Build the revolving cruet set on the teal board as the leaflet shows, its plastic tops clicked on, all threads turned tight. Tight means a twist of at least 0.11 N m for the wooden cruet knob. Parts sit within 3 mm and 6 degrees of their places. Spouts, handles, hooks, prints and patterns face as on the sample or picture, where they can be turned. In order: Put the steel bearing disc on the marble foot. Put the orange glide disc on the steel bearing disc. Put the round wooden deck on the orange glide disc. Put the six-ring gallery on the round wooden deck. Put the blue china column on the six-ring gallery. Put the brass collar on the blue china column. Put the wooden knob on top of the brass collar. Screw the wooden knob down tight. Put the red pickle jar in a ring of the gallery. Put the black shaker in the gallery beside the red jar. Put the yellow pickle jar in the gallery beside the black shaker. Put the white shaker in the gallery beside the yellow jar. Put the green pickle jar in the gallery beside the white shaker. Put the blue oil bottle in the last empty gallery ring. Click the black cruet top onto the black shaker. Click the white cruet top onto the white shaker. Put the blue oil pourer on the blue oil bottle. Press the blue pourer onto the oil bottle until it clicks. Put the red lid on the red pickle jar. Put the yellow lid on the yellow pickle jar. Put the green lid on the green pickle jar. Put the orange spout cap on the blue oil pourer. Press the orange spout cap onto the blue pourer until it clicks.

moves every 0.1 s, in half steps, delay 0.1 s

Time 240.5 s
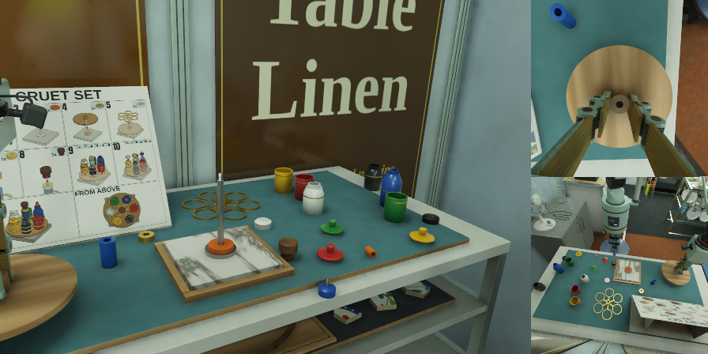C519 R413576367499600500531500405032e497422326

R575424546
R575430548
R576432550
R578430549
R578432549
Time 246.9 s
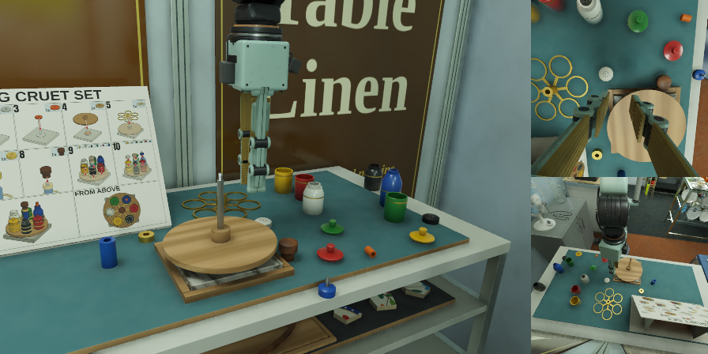C519 R491565438500600498531499405039e545407365

R452532600
R452534600
R452536600
R454538594
R464536572
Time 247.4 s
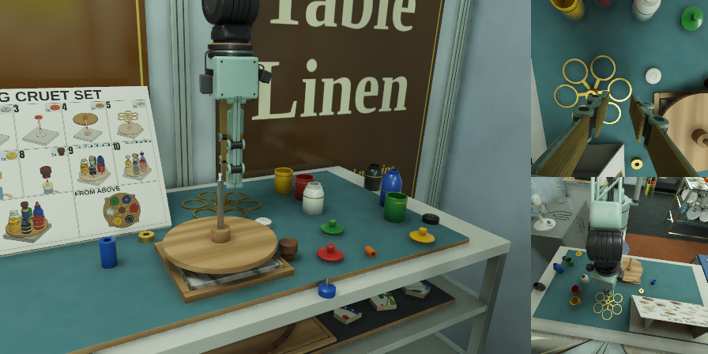C519 R478574465501600498531498405039e535434384

R474532546
R487520521
R493512510
R498506501
hold
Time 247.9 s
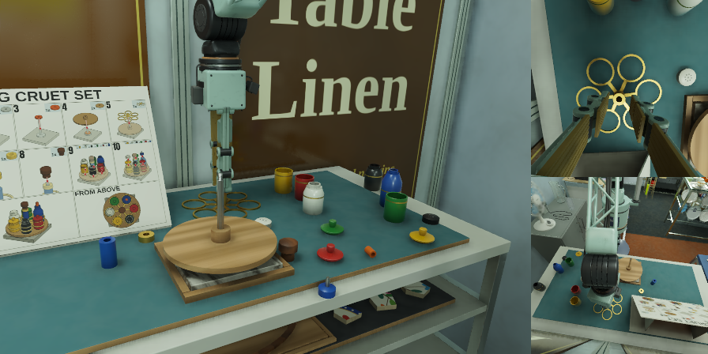C519 R474579474501600499531499405039e533441388

hold
hold
R500522500
R499542498
R500548500
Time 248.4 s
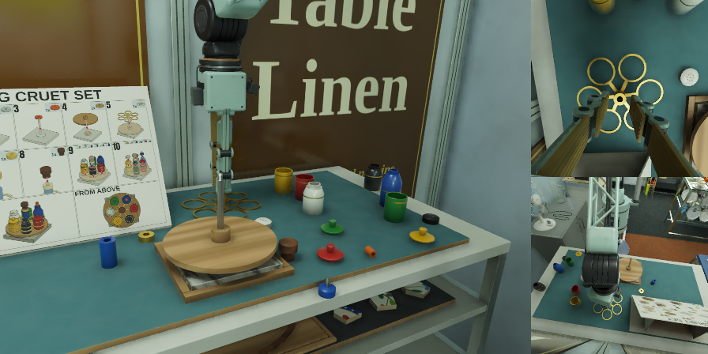C519 R474582473500600500531500405039e532443388

R500532500
R502514499
hold
R500500500
R498498501500500500481
